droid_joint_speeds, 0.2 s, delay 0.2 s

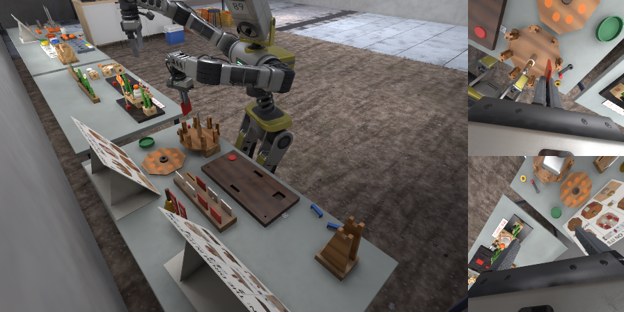R joints 127 26 -104 57 117 -110 52, 510 -210 472, 0 0 -100, 34 94 0, 110. L joints 104 0 -98 86 110 -83 -63, 370 -85 245, -8 -2 -100, 54 -84 -3, 4. Torso joints 436. Base. Camera 623 1008 800, -33 -70 -63, -90 43 -1

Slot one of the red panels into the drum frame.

[0.00, 0.00, 0.00, 0.00, 0.00, 0.00, 0.00, 0.00, -0.19, -0.22, -0.12, -0.19, -0.11, 0.13, -0.40, 1.00, -0.001, 0.000, 0.000, 0.00]
